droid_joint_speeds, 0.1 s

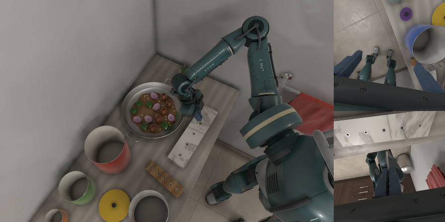R joints 47 121 -64 127 -57 83 -126, 171 -410 214, -28 35 -90, -78 -63 0, 3. L joints 98 9 -82 76 96 -101 69, 480 -12 302, 0 0 -100, 0 -100 0, 110. Torso joints 480. Base. Camera 474 -89 1083, -20 -41 -89, -91 42 1

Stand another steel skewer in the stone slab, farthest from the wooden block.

[0.10, 0.49, -0.43, -0.13, -0.16, 0.16, -0.99, 0.96, 0.00, 0.00, 0.00, -0.01, 0.00, 0.00, 0.00, 0.00, 0.000, 0.000, 0.000, 0.00]
